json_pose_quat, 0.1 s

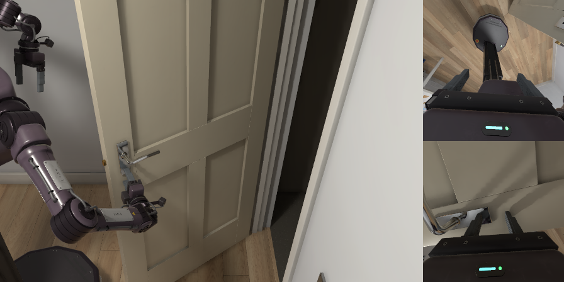R 364 -254 922, 35 94 5, -12 10 -99, 52. L 251 110 1205, -32 -16 -93, 17 -98 11, 110. Camera -226 -1191 1996, 58 51 -64, 69 -73 4
{"right": {"position": [0.364, -0.254, 0.922], "rotation": [0.722, -0.666, 0.171, -0.077], "gripper": 0.052}, "left": {"position": [0.251, 0.110, 1.205], "rotation": [0.071, 0.981, 0.074, -0.166], "gripper": 0.110}}

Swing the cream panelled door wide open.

{"right": {"position": [0.372, -0.201, 0.922], "rotation": [0.725, -0.663, 0.168, -0.074]}, "left": {"rotation": [0.072, 0.981, 0.074, -0.166]}}
